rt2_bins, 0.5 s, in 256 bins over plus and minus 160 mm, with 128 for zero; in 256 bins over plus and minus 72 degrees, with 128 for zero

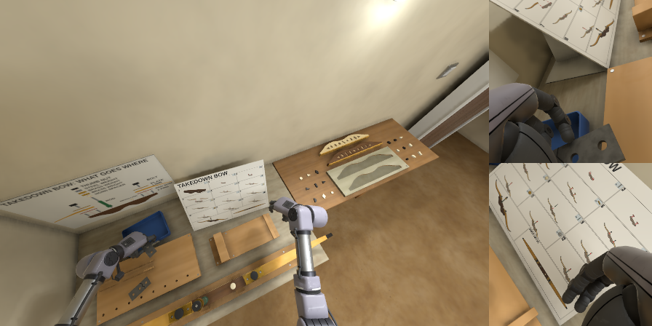R 462 -157 146, 0 0 -100, 69 72 0, 48, tips 15 15 124, 23 78 125, 5 78 125, -11 40 66, -27 38 59. L 333 445 79, -1 0 -100, -84 54 0, 18, tips 15 -23 108, 23 -68 109, 5 -45 65, -12 -41 58, -28 -39 52. Base. Head 0 58. Camera 229 0 968, 53 0 -85, 0 -100 0

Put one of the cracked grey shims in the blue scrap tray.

0 128 128 128 128 128 128 128 128 128 128 128 128 128 128 128 128 128 128 128 128 128 128 151 167 131 127 128 156 247 128 128 128 128 128 128 128 128 128 128 128 128 128 128 128 128 128 128 128 128
